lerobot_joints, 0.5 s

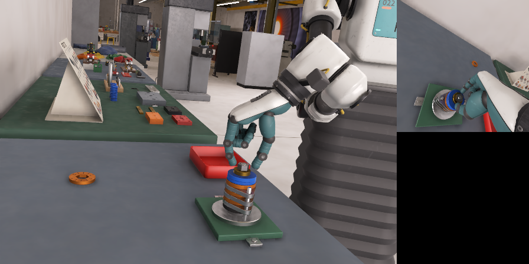R joints 29 -3 80 -40 -102 74, 509 -315 121, 0 0 -100, 10 -100 0, 15, tips 15 26 124, 15 68 126, 6 44 74, -9 40 66, -21 39 59. Torso joints 414. Base. Camera 1173 -292 333, -95 -17 -25, -20 97 11
{"j1.pos": 29.3, "j2.pos": -2.7, "j3.pos": 80.0, "j4.pos": -40.2, "j5.pos": -102.0, "j6.pos": 74.4, "grip.pos": 16, "thumb_x.pos": 14.8, "thumb_y.pos": 26.0, "thumb_z.pos": 124.2, "index_x.pos": 15.1, "index_y.pos": 67.9, "index_z.pos": 125.6, "middle_x.pos": 6.1, "middle_y.pos": 43.9, "middle_z.pos": 74.0, "ring_x.pos": -9.4, "ring_y.pos": 40.2, "ring_z.pos": 65.7, "little_x.pos": -21.3, "little_y.pos": 39.0, "little_z.pos": 59.4, "t1.pos": 414.0, "forward.pos": 0.0, "left.pos": 0.0, "turn_left.pos": 0.0}

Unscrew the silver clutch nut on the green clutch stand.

{"j1.pos": 32.0, "j2.pos": -3.0, "j3.pos": 74.4, "j4.pos": -41.7, "j5.pos": -105.8, "j6.pos": 84.0, "grip.pos": 6, "thumb_x.pos": 14.9, "thumb_y.pos": 32.3, "thumb_z.pos": 124.3, "index_x.pos": 15.2, "index_y.pos": 60.9, "index_z.pos": 125.6, "middle_x.pos": 6.5, "middle_y.pos": 43.9, "middle_z.pos": 73.3, "ring_x.pos": -9.4, "ring_y.pos": 40.2, "ring_z.pos": 65.8, "little_x.pos": -21.0, "little_y.pos": 39.1, "little_z.pos": 58.8, "t1.pos": 413.9, "forward.pos": 0.0, "left.pos": 0.0, "turn_left.pos": 0.0}
